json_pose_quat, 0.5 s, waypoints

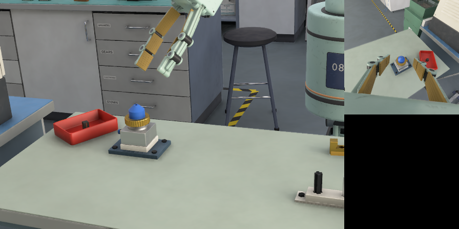R 714 -387 204, 61 -34 -72, -56 -83 -8, 90. Camera 1909 165 608, -85 -37 -38, -37 93 -6
{"arm": {"position": [0.714, -0.387, 0.204], "rotation": [0.074, 0.881, -0.286, 0.370], "gripper": 0.090}}

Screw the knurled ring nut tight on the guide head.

{"arm": {"position": [0.697, -0.378, 0.212], "rotation": [0.108, 0.854, -0.236, 0.451]}}
